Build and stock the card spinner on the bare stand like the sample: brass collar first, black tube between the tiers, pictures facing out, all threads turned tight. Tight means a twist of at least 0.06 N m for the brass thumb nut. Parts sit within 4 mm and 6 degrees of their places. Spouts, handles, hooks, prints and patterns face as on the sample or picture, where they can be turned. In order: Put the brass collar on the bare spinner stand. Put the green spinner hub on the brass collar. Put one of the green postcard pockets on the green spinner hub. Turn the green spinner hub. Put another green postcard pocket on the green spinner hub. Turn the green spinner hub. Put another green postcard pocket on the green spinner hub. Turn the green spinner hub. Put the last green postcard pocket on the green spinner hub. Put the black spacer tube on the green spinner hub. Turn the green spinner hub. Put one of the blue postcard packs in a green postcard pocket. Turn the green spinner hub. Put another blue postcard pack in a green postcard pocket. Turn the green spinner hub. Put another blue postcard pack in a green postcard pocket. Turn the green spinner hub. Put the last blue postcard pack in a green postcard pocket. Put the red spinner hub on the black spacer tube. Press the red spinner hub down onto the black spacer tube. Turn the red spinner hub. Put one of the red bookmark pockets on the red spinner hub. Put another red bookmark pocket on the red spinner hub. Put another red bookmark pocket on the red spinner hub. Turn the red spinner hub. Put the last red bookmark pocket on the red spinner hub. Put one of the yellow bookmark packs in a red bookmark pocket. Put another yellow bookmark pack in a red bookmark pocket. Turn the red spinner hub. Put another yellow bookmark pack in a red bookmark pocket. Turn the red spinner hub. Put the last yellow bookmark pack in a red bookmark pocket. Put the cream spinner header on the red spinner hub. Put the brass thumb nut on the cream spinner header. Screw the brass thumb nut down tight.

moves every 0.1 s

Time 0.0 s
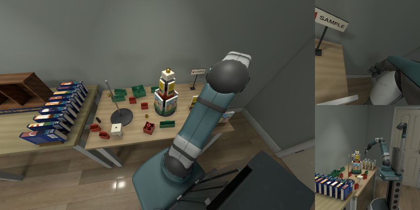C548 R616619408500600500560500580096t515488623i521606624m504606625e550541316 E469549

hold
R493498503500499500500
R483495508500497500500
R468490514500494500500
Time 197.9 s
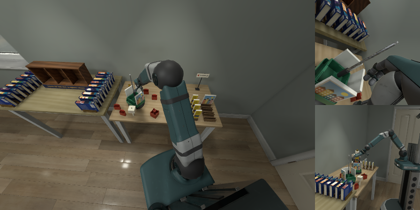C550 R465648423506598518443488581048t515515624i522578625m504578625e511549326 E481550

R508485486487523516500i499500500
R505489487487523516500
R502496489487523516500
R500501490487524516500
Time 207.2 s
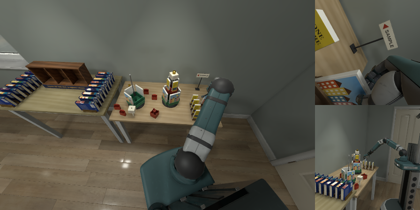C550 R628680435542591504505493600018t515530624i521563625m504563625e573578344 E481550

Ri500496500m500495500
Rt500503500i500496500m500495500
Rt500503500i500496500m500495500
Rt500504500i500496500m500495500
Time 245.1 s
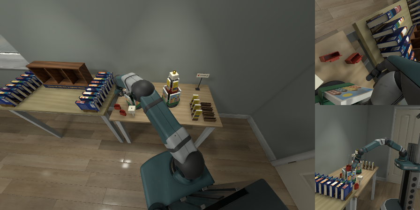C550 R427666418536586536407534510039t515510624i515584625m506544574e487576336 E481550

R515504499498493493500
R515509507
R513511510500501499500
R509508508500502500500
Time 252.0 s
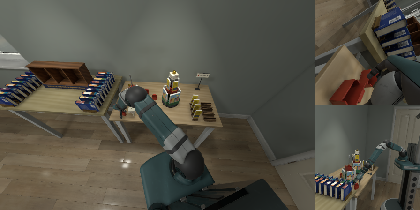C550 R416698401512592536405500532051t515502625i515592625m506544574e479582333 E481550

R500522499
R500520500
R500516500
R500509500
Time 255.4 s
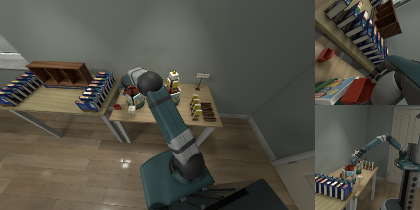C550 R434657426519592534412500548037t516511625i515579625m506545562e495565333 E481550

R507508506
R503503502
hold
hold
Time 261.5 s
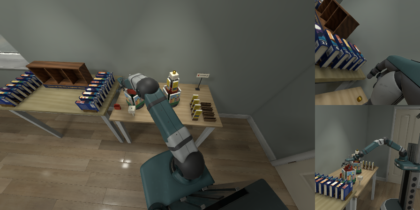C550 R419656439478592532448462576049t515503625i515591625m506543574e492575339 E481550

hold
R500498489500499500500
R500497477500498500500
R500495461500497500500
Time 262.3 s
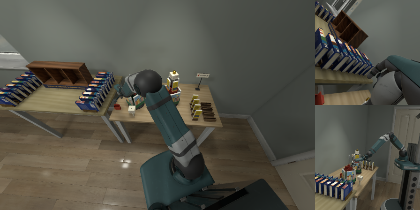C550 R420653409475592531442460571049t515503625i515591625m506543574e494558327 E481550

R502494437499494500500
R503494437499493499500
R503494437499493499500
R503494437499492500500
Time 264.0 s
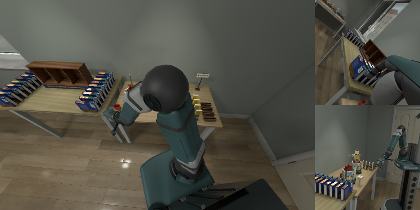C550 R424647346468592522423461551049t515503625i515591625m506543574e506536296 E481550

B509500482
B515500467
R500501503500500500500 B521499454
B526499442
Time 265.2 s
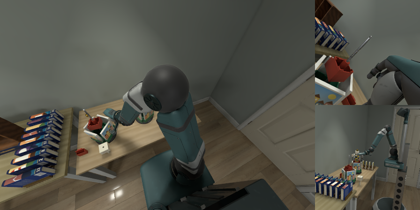C550 R425647346468592522423461551049t515503625i515591625m506543574e507536295 E481550

B524498449
B518499462
B512499476
B506499488
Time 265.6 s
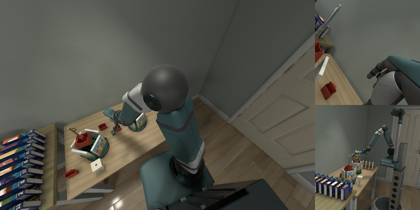C550 R424647346468592522423461551049t515503625i515591625m506543574e506536295 E481550

R500499498
hold
hold
hold
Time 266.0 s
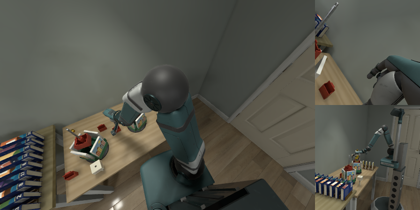C550 R424647346468592522423461551049t515503625i515591625m506543574e506536296 E481550

B500500500
E511500
E535500
E567500
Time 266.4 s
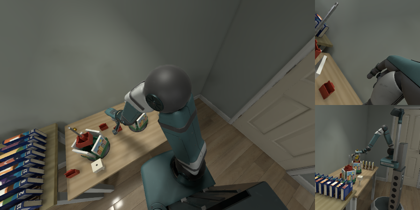C550 R429647349469592523426461554049t515503625i515591625m506543574e509536295 E484550

E600500
E628500
E647500
E655500
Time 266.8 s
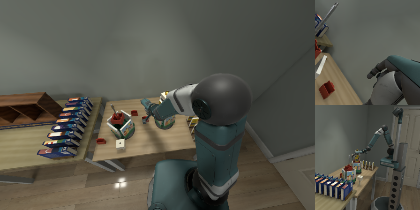C550 R490647370483592535459461582049t515503625i515591625m506543574e536536286 E511550

E652500
E638500
E613500
E580500
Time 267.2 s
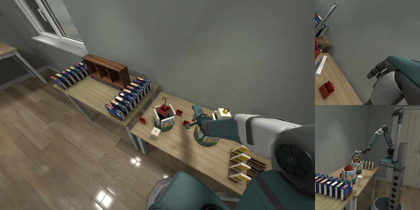C550 R569647354506592538513461591049t515503625i515591625m506543574e560536258 E546550

hold
hold
hold
hold
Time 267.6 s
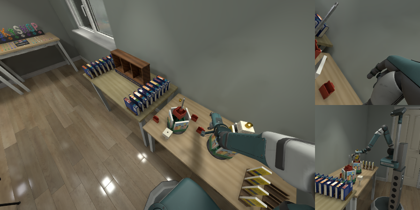C550 R587647342511592537527461588049t515503625i515591625m506543574e563536249 E554550

hold
hold
hold
R505491507i500498500
R510480514499500499500t500505500i500493500m500500499
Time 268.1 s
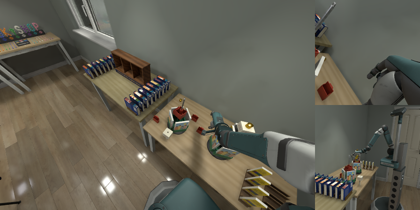C550 R589644344512592537527461588048t515503625i515589625m506543574e563536248 E555550

R514464522497499498500t500501500i500497500m500501500
R514452528496498496500i500502500m500500501
R506444530496495495500m500500501
R494443530496493495500
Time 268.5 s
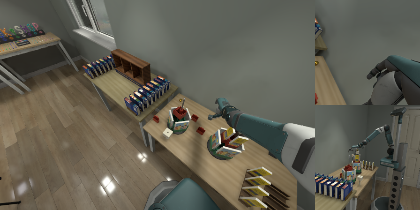C550 R592624355515593532521465591047t515504625i515589625m506543574e561534243 E555550

R474450529495489494500
R457463527494485493500
R443481524495483493500
R436497521496482494500
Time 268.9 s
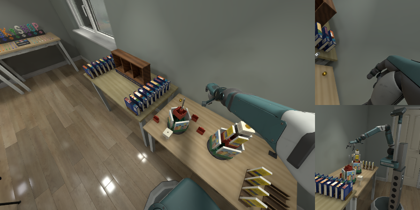C550 R574611366518594529497471596047t515504625i515590625m506543574e557534242 E555550

R434511517497483495500
R434519513497483495500
R434525510498483495500
R435529507498484496500
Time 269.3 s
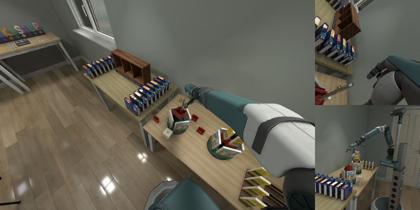C550 R548619371519594529472477593047t515504625i515590625m506543574e553536249 E555550

R436534504498485496500
R438536501498485496500
R439539499499485496500
R441540497499486496500
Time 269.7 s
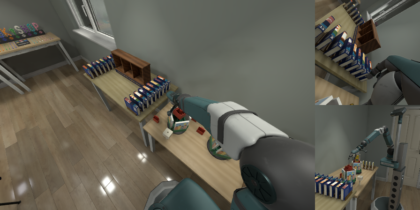C550 R523634371519593531451482585047t515504625i515590625m506543574e546541258 E555550

R444543496499486496500
R447546495499486495500
R450550495499487495500
R454552496499488495500
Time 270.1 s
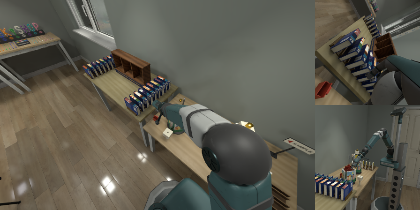C550 R502654369520592533434487574047t515504625i515590625m506543574e537549268 E555550

R460556499499489495500
R468559504499490494500
R480560513499492494500
R492559520500494494500
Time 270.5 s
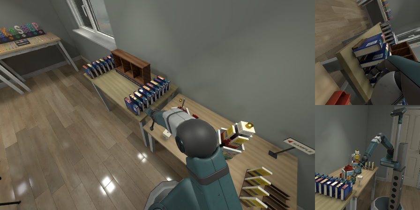C550 R492678373523591534424495565047t515504625i515590625m506543574e527564281 E555550

R506550525500497495500
R515538526500500496500
R516523521500501497500
R513513514
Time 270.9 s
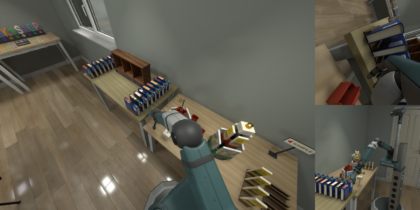C550 R496693382528590534424500564047t515504625i515590625m506543574e526580290 E555550

R507505507
R503502502
hold
R500499500500500500500
hold
R500501500
R501508500
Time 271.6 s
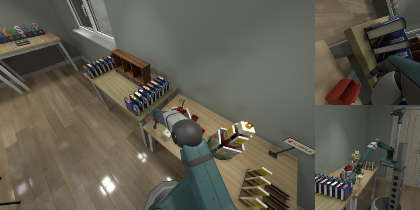C550 R497694384529590534424500565047t515504625i515590625m506543574e527582291 E555550

R501516501
R501521501
R501523500
R500520500
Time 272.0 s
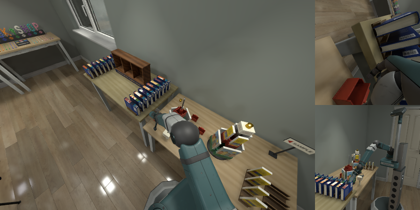C550 R498702384529590534424500565047t515504625i515590625m506543574e527588294 E555550

R500516500
R500509499
hold
hold
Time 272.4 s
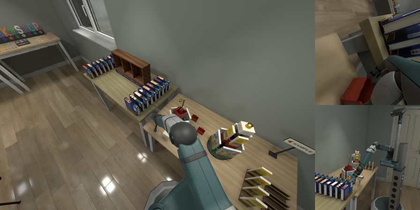C550 R498706384529590534424500565047t515504625i515590625m506543574e526592295 E555550

hold
Rt500503500i500495500
hold
Ri500495500
Rt500503500i500495500
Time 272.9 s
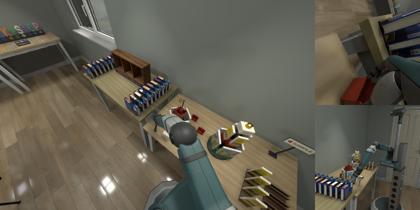C550 R498706384529590534424500565042t516507625i515585625m506543574e526592295 E555550

Ri500495500
Rt500503500i500495500
Rt500503500i500495500
Rt500501500i500498500
Rt500506500i501494500m500500498
Rt500511499i501489499m500500497
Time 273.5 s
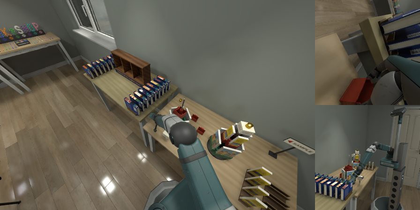C550 R498706384529590534424500565038t515509625i515580626m506544574e526592295 E555550

R500496500t500513499i501488498m500500497
R500490500t501514499i501486498m500500497
R498481493t501514499i501486498m500500497
R495473480500499500500m500500497
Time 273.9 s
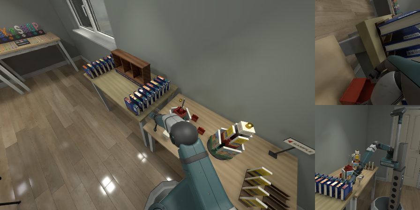C550 R497702383529590534424500565036t515510625i515578625m506544570e526588293 E555550

R492469465500497500500m500500497
R492469452500496500500
R494470445499496500500m500500497
R498471444499496500500
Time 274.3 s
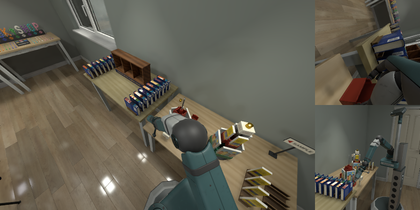C550 R495690365526590536421499561036t516510625i515578625m506544566e525569284 E555550

R502469444499496500500m500500497
R506467446499497500500
R511462455
R518456471499501500500m500501499
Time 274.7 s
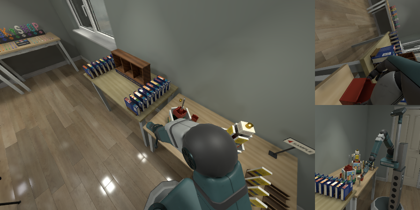C550 R497675344525590537418499557036t516510625i515578625m506544564e529552269 E555550

R523455495499504499500
R526459522499506499500
R529466541499508500500
R533473548500510500500
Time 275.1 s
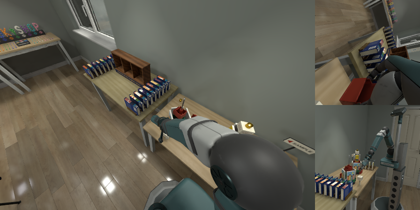C550 R507659349528590534423500564037t516510625i515578625m506545563e537544261 E555550

R539481545500510500500
R546490539500510500500
R547500528500510500500
R543510513501508500500
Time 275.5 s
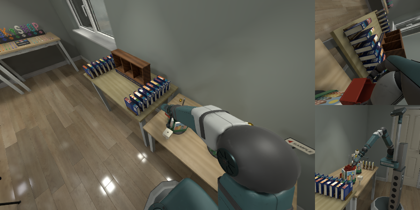C550 R524654365532590529433500574037t516510625i515578625m506545563e542546266 E555550

R534515499501506500500
R522513493
R512509494500502500500
R506504497
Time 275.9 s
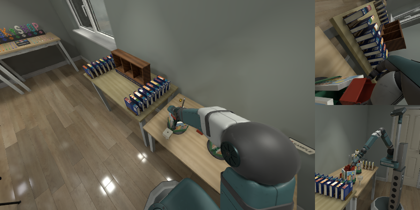C550 R534659364534590527438500578037t516510625i515578625m506545563e545547268 E555550

hold
hold
hold
R503500503500500499500
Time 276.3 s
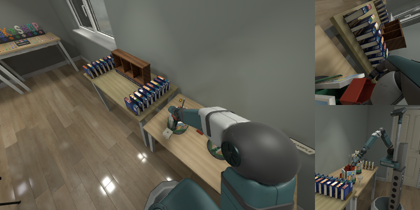C550 R535659364534590527438500579037t516510625i515578625m506545563e546547268 E555550

R506501506500501499500
R508502508
R508502507500502500500
R505504504
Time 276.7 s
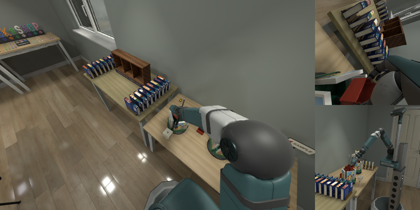C550 R538660367535590526440500580037t516510625i515578625m506545563e547549270 E555550

R502507501
R501509500
R500510500
R500510500
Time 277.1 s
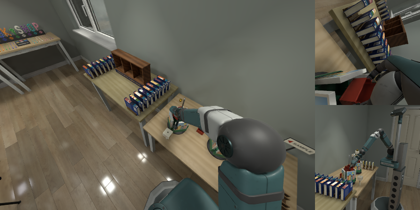C550 R538664367535590526440500580037t516510625i515578625m506545563e546550272 E555550

R500509500
hold
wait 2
Rt499507500i500493500
Rt500499500i500499500
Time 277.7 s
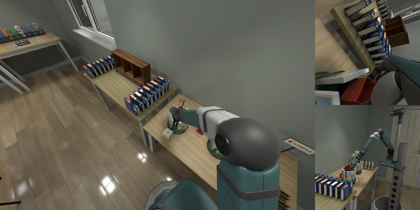C550 R538666367535590527440500580039t516508625i515579626m506545563e546551274 E555550

Rt500498500i500502500
Rt500496500i500504500
Rt500492500i500511500m500499503
Rt499493500m500500506
Rt499498500m500500506
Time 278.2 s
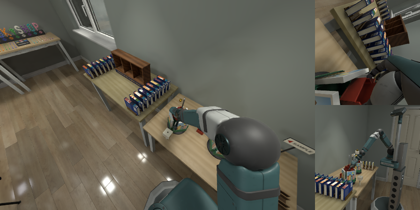C550 R538666367535590527440500580051t516501625i515590626m506544567e546551274 E555550

Rm500500506
Rm500499505
Rm500499504
R500499500
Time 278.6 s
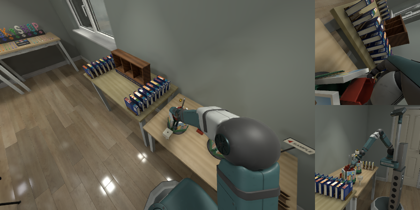C550 R538666367535590526440500580050t515502625i515591626m506543573e546551274 E555550

hold
R496497497500499500500
R488495490500497500500
R483490484504495500500
